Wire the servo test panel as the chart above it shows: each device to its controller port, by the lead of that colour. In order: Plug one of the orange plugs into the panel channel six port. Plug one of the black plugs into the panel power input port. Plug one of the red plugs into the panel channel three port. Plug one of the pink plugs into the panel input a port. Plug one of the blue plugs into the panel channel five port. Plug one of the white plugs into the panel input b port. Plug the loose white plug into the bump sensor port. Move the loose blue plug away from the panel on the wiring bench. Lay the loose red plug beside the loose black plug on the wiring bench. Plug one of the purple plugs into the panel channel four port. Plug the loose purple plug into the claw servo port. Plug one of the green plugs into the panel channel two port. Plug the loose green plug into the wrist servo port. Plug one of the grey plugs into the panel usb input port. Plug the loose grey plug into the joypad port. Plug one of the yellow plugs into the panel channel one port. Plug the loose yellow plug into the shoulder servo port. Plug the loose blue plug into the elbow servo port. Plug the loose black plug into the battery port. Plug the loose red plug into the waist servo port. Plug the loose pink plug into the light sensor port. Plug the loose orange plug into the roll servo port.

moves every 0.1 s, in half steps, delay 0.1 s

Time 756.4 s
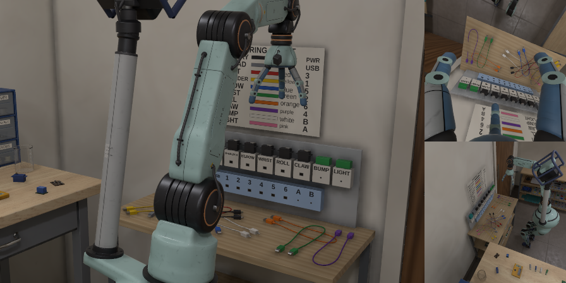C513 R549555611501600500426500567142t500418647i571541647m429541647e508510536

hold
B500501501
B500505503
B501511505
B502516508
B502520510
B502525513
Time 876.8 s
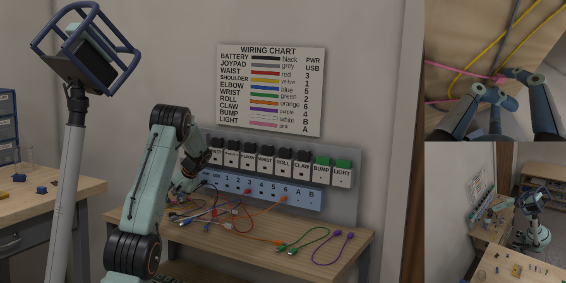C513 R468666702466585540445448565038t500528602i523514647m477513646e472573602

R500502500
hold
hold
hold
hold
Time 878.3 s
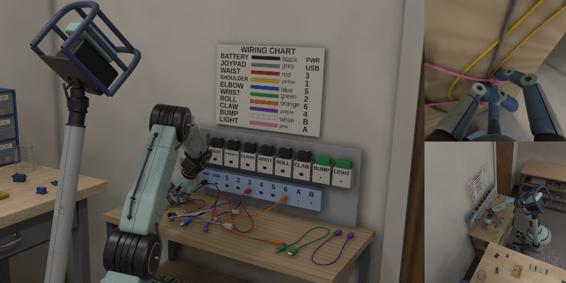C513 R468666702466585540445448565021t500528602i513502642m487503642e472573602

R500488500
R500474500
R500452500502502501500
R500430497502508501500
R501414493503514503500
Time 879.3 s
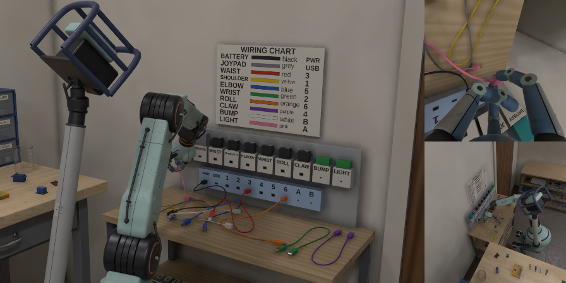C513 R468628699474581552464441573021t500528602i513502642m487503642e467561583

R502400489506524502500
R499400489506524502500
R499396489509526502500
R501398490509526502500
R501398490507524501500
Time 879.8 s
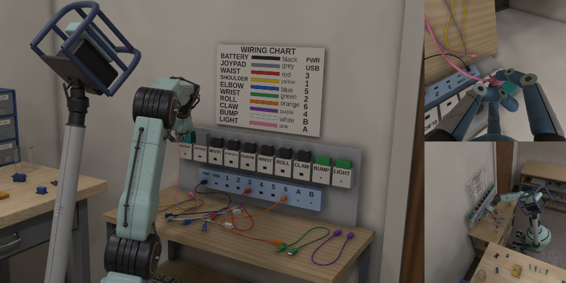C513 R469600696486576563484435575021t500528602i513502642m487503642e465557571

R501398490507522501500
R501394490510520501500
R502394491513516500500
R502392491517510502500
R502392491520504501500
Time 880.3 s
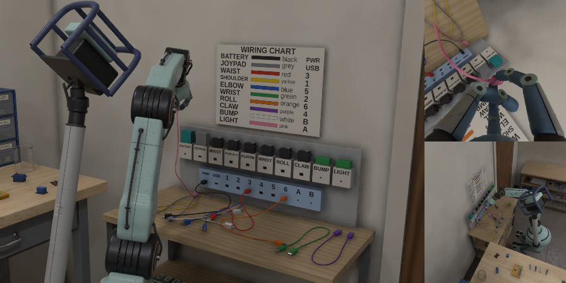C513 R470573694496570571496429570021t500528602i513502642m487503642e464556568

R502392491520500501500
R504398493518500500500
R504412493517500499500
R502422494516500500500
R502430494514500502500
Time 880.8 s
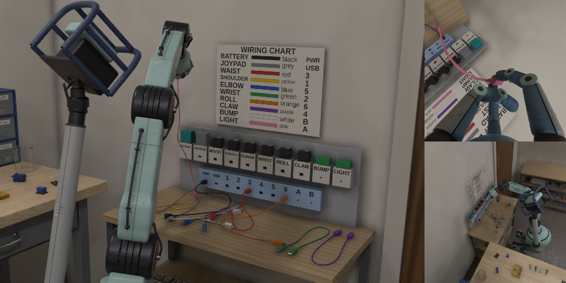C513 R471543692496556583497417556021t500528602i513502642m487503642e464556568

R503440497513500500500
R503454497510500501500
R501472498506500500500
R500486500
hold
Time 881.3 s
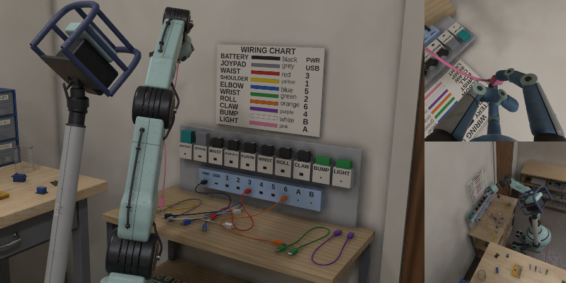C513 R471533691496550586498413550021t500528602i513502642m487503642e464557571

hold
hold
hold
hold
hold
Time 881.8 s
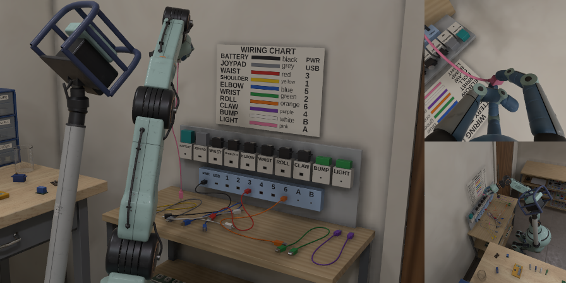C513 R471533691496550587498413550021t500528602i513502642m487503642e464557571

hold
hold
hold
hold
hold
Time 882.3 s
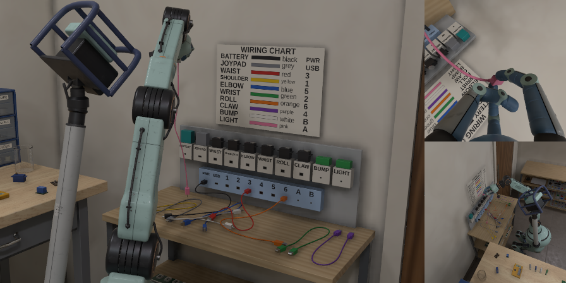C513 R471533691496550587498413550021t500528602i513502642m487503642e464557571

hold
hold
hold
hold
hold
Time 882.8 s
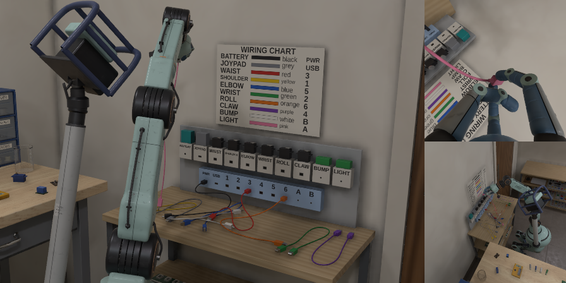C513 R471533691496550587498413550021t500528602i513502642m487503642e464557571

hold
hold
hold
hold
hold
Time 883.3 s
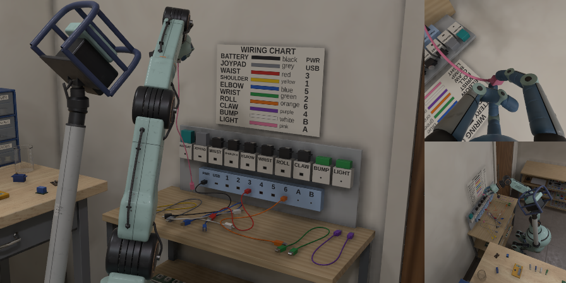C513 R471533691496550587498413550021t500528602i513502642m487503642e464557571

hold
hold
hold
hold
hold
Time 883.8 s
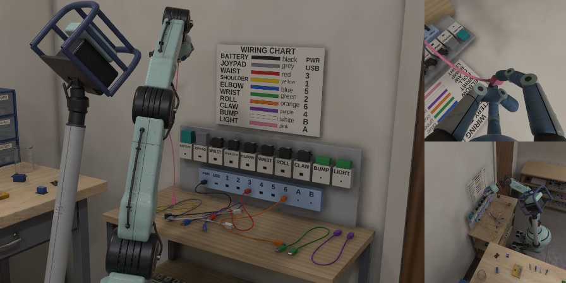C513 R471533691496550587498413550021t500528602i513502642m487503642e464557571

hold
hold
hold
hold
hold
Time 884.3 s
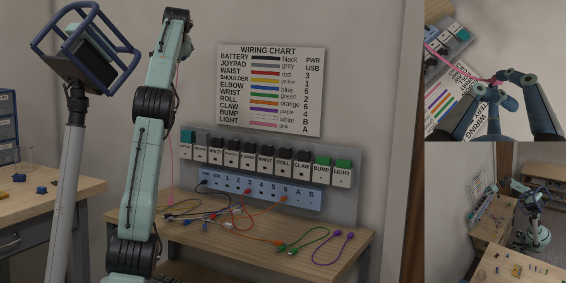C513 R471533691496550587498413550021t500528602i513502642m487503642e464557571

hold
hold
hold
hold
hold
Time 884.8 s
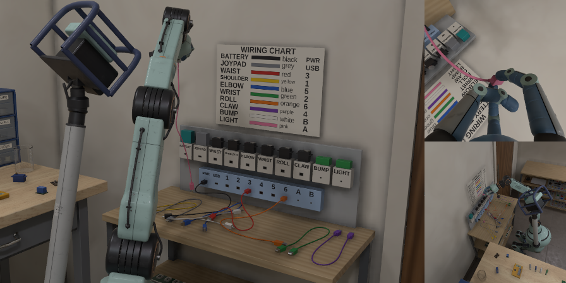C513 R471533691496550587498413550021t500528602i513502642m487503642e464557571

hold
hold
hold
hold
hold
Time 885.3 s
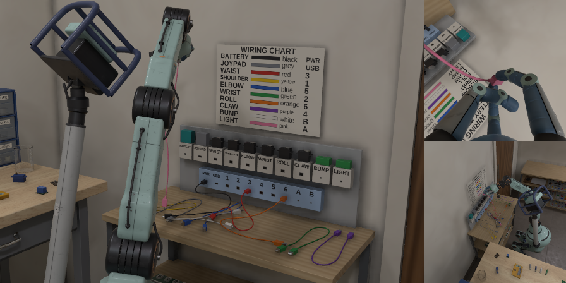C513 R471533691496550587498413550021t500528602i513502642m487503642e464557571

hold
hold
hold
hold
hold
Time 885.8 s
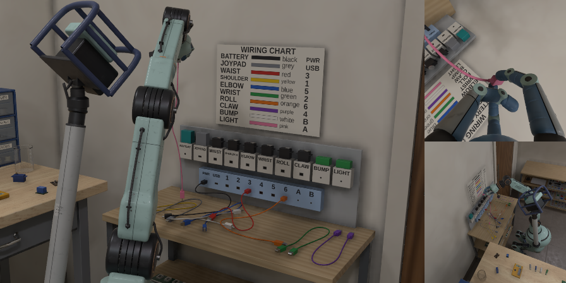C513 R471533691496550587498413550021t500528602i513502642m487503642e464557571

hold
hold
hold
hold
hold
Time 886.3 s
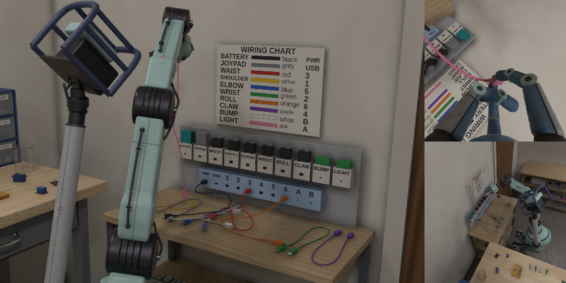C513 R471533691496550587498413550021t500528602i513502642m487503642e464557571

hold
hold
hold
hold
hold
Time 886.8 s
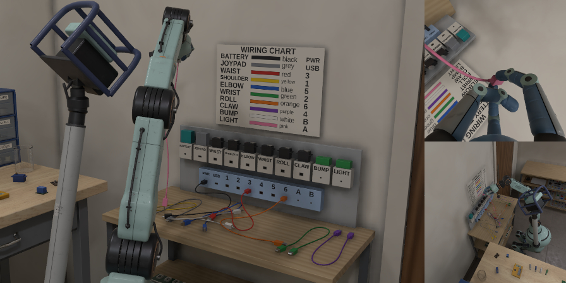C513 R471533691496550587498413550021t500528602i513502642m487503642e464557571

hold
hold
hold
hold
hold
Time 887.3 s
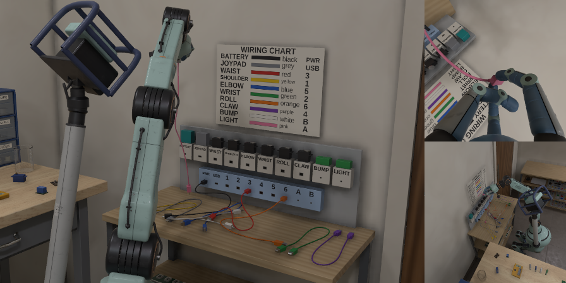C513 R471533691496550587498413550021t500528602i513502642m487503642e464557571

hold
hold
hold
hold
hold
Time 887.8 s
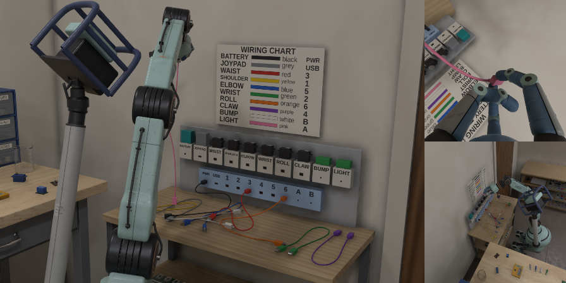C513 R471533691496550587498413550021t500528602i513502642m487503642e464557571

hold
hold
hold
hold
hold
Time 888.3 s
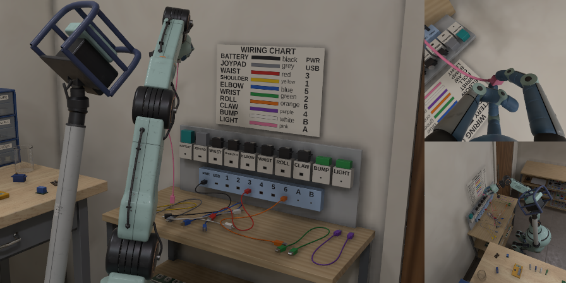C513 R471533691496550587498413550021t500528602i513502642m487503642e464557571

hold
hold
hold
hold
hold
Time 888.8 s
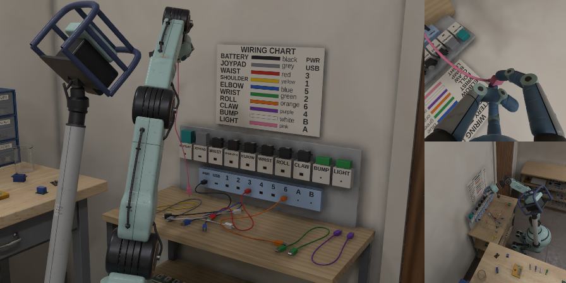C513 R471533691496550587498413550021t500528602i513502642m487503642e464557571

hold
hold
hold
hold
hold
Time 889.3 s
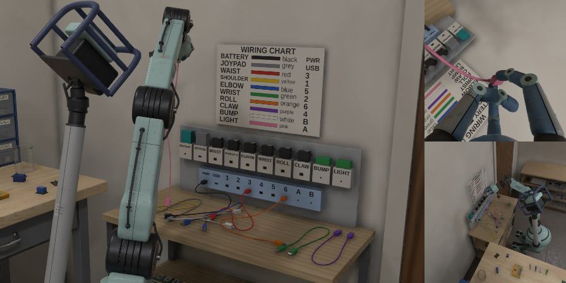C513 R471533691496550587498413550021t500528602i513502642m487503642e464557571

hold
hold
hold
hold
hold
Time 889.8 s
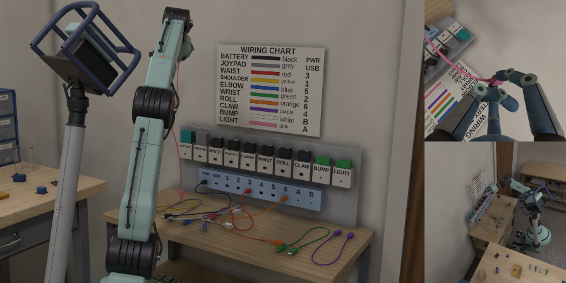C513 R471533691496550587498413550021t500528602i513502642m487503642e464557571

hold
hold
hold
hold
hold
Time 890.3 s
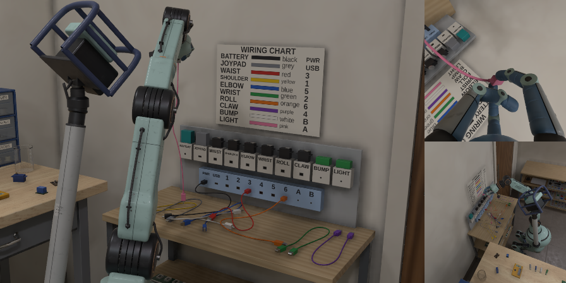C513 R471533691496550587498413550021t500528602i513502642m487503642e464557571

hold
hold
hold
hold
hold
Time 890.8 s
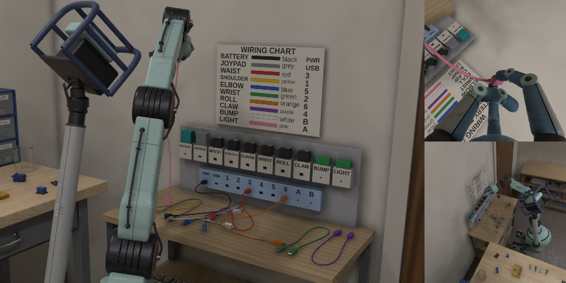C513 R471533691496550587498413550021t500528602i513502642m487503642e464557571

hold
R526500485
R550500469
R560498462502500501500
R558498463
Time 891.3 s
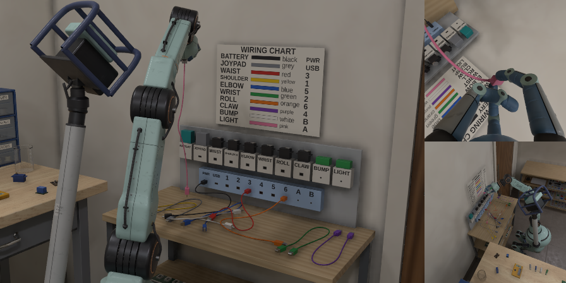C513 R480533686496549587498413549021t500528602i513502642m487503642e464556566

R560500464
R561500463
R573500455
R588500447498502499500
R600500439496516499500
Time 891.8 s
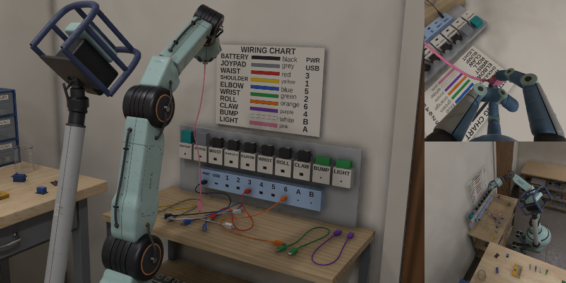C513 R499533674496550587498413550021t500528602i513502642m487503642e462555565

R607500434493528499500
R608498430492534501500
R612500428490536502500
R610500431490536502500
R603500436490534502500
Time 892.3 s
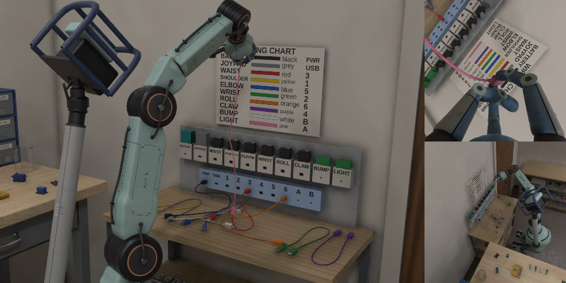C513 R530532655520556581514417554021t500528602i513502642m487503642e465556568

R583506450492528501500
R565512461494522500500
R557516467496520502500
R556520466496520502500
R556522466494518500500
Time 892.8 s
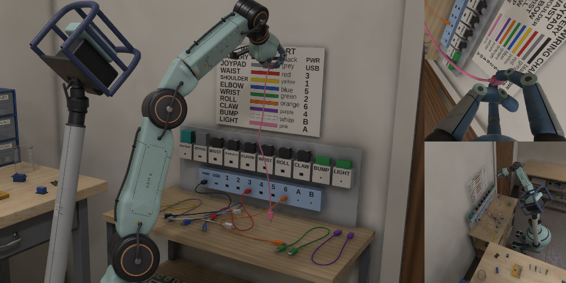C513 R549536644535560572527420554021t500528602i513502642m487503642e471558570

R552522468494518500500
R533518481496512502500
R511516491496504502500
R498520493493502505500
R497528492492502506500
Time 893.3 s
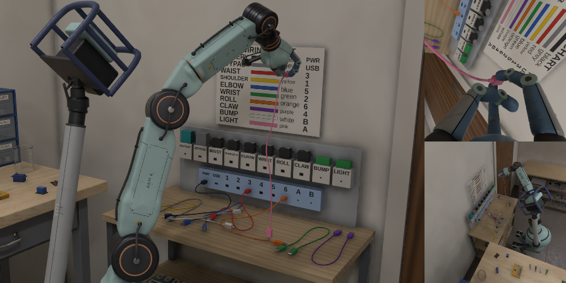C513 R556541639539564566533423555021t500528602i513502642m487503642e472558570

R499534492490502505500
R498536490489500506500
R495538488488500508500
R494542482485502508500
R488548477480502511500
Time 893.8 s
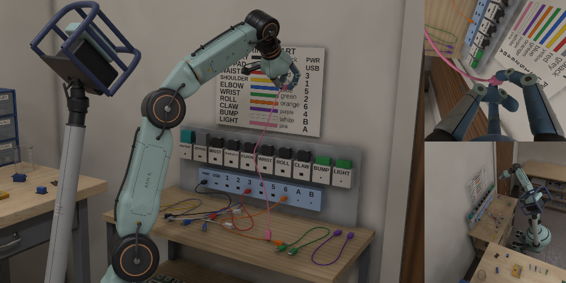C513 R555552635536573558538432562021t500528602i513502642m487503642e469557570

R481556470476500516500
R479562466474500517500
R476566463472500518500
R475568462470500519500
R476570463472500518500
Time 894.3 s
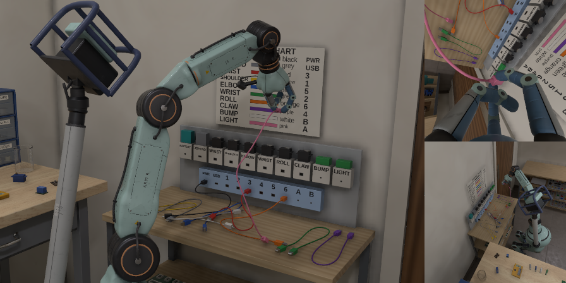C513 R550568626525588540546453575021t500528602i513502642m487503642e467557569

R483578474478500513500
R490588487488500508500
R497598500499502502500
R502606510505502497500
R507608517508502494500
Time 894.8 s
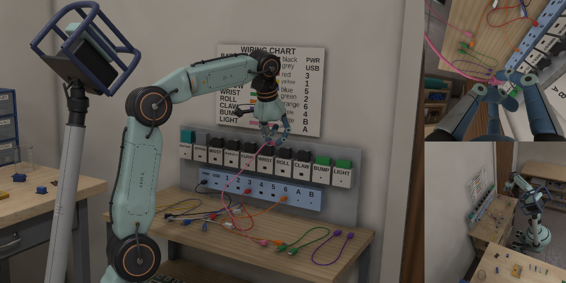C513 R547595622519593530550464579021t500528602i513502642m487503642e459555566

R512608523509502492500
R520598535511502494500
R529592546510502495500
R537586555508502494500
R538584560509502492500
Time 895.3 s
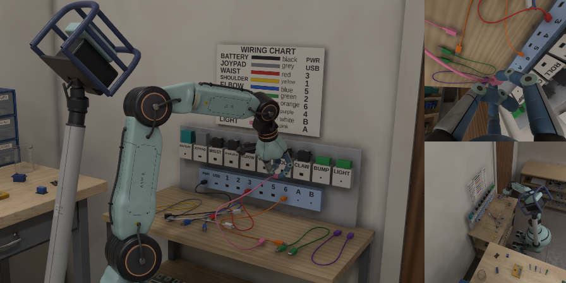C513 R552620631523590537549456576021t500528602i513502642m487503642e461555566

R539582562511502494500
R540580564511502494500
R540578561508500494500
R537572558508500494500
R535560554507502495500
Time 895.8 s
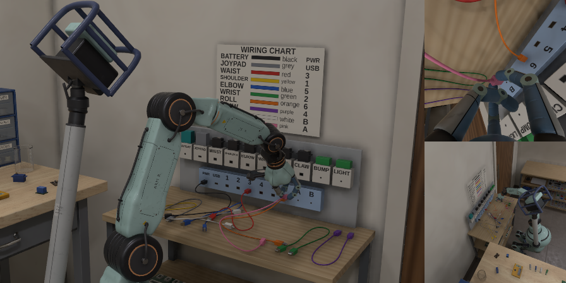C513 R563644650529585544547448571021t500528602i513502642m487503642e478561577

R530544547
R521524534
R513510519
R506504508
R502502504501500498500
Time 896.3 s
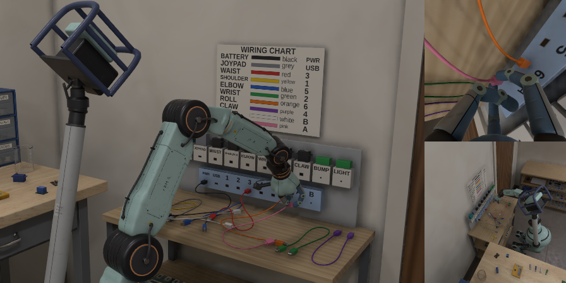C513 R568651658530584545547446570021t500528602i513502642m487503642e485566583

hold
R500498500
hold
hold
hold
R506498508505500497500
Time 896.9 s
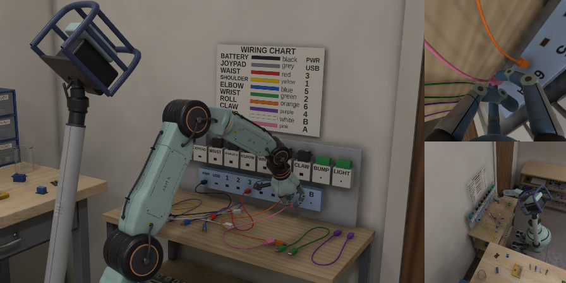C513 R568651658530584545546446570021t500528602i513502642m487503642e485566583

R513498516511498494500
R514500517510498495500
R511500518505500497500
R508500515
R508500515
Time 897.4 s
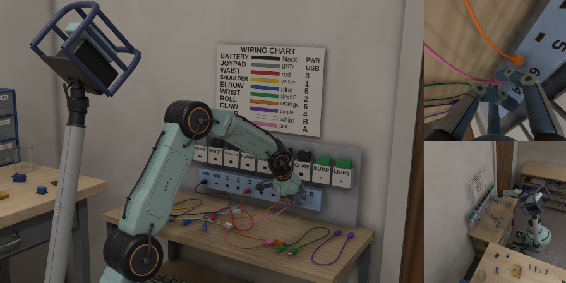C513 R571651662533580550544440567021t500528602i513502642m487503642e486567584

R508500512
R508498509
hold
hold
hold
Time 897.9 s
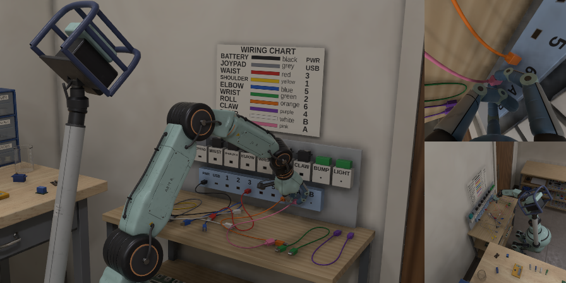C513 R573650664533580550544440567020t500528602i513500641m487501641e488568585

R502502501
Ri501503498m500503498
Ri507506499m493505499
Rm493506499
Ri507507498m493506498
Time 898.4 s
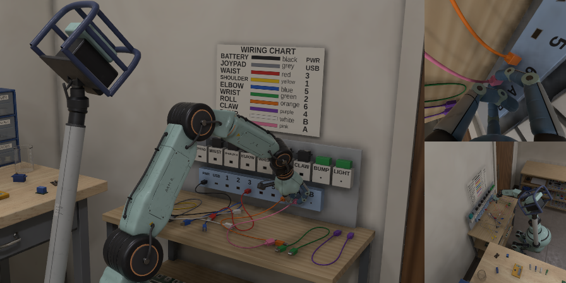C513 R573650665533580550544440567025t500528602i516503640m484504640e488568585

R500500500t500500499i508507502m492507502
Rt500500498i504505505m497505505
Ri497502503m503501503
Ri495500503m505500503
Ri497501503m503500503
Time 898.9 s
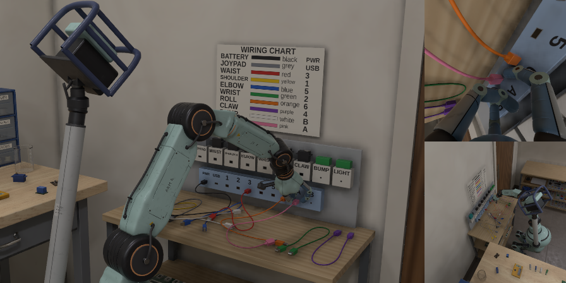C513 R573650665533580550544440567035t500528600i521510643m478511643e488568585

Rt500500501
hold
Rt500500502
hold
R498500499
R494500489
R487502481497500503500
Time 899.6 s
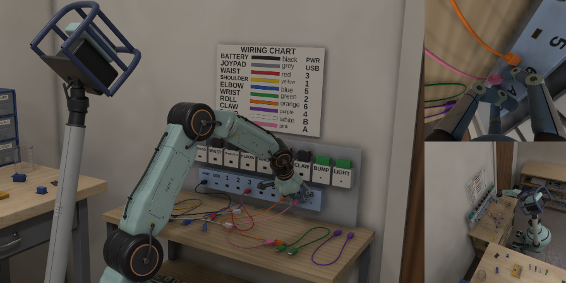C513 R572651664533580550544440567034t500528602i520511646m480511646e487568585

R486502477491496508500
R486504480487494512500
R492504488492496509500
R497502495
hold
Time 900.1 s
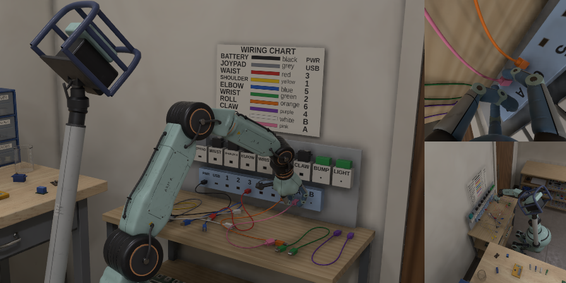C513 R569651659526585546546447572034t500528602i520511646m480511646e487567584

hold
Ri492495500m508496500
Ri492495501m509496501
Ri491495500m509495500
hold
hold
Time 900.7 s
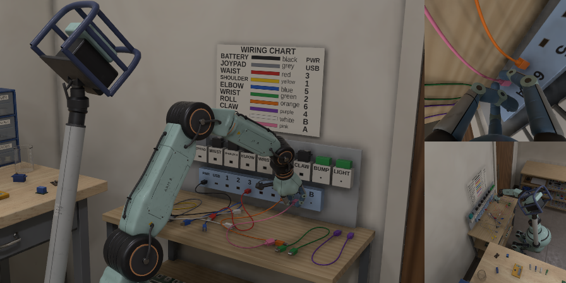C513 R569651659526585546546447572022t500528602i512507647m488507647e487567584

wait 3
Rt500500499
Rt500500498
hold
hold
R502498504t500500501
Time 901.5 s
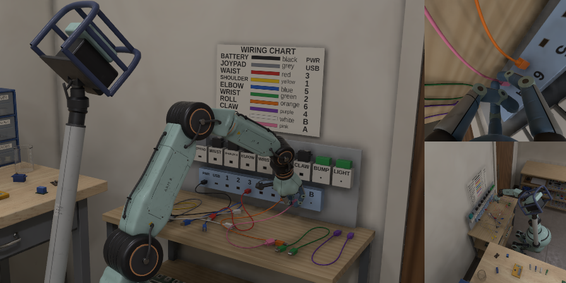C513 R569651659526585546546447572019t500528600i511506646m489506646e487567584

R505496507
R508496509t500500502
R509494511498500499500
R510496513i499504501m501505501
R510498516i498508502m502510502
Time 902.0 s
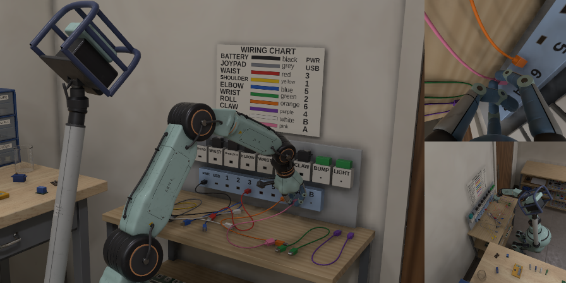C513 R571650661526585545545448572017t500528603i511501645m489501645e488568585

R511498518t500500498i497514503m502516503
R513496519i499517505m500518505
R513496519i501518505m498519505
R511498518
R510502516i500510500m500510501
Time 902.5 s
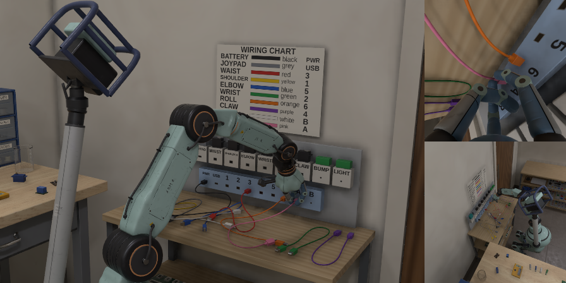C513 R571650662526586544546449573017t500528601i510500646m490500646e490569586

R508504515t500500501i500516500m501516501
R503502505i501518500m499518502
R494498492t500500502i504519502m496520504
R490494487i505520504m495521505
R489492485i502518504m496520504
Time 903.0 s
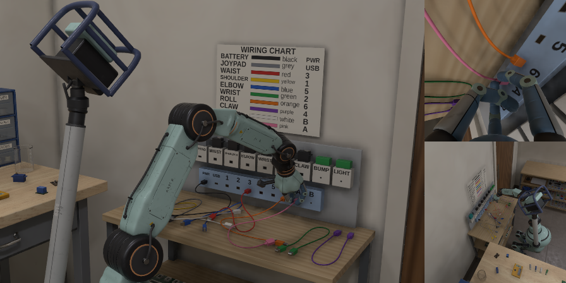C513 R570650660526585545545448572025t500528603i513513646m488509647e488568584

R495496490t500500499i496490501m503496500
R498498496t500499498i496486499m507481496
Rm505483497
Rt500500499m502495498
Ri508504499m493506499
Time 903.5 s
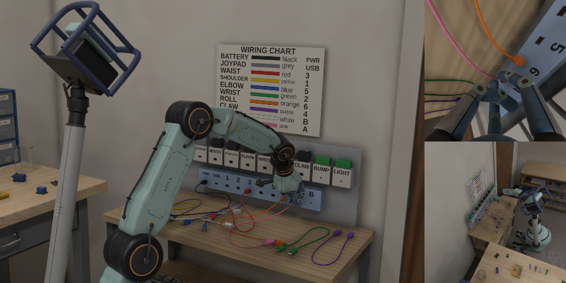C513 R569649659526585545545448572017t500528601i511506647m491503646e486567583

hold
Rt500500501i508505499m492506500
Rt500500502i508505500m490506501
hold
hold
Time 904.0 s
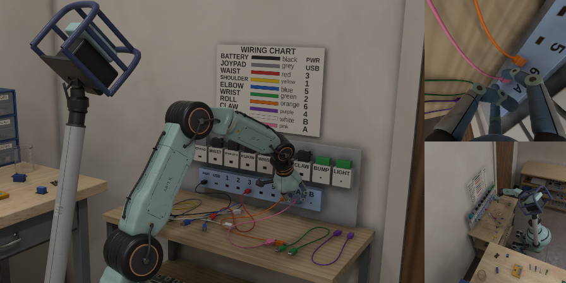C513 R569649659526585545545448572035t500528602i521512646m479512646e486567583

hold
hold
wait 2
R495492493
R489480485
R478470476499506502500
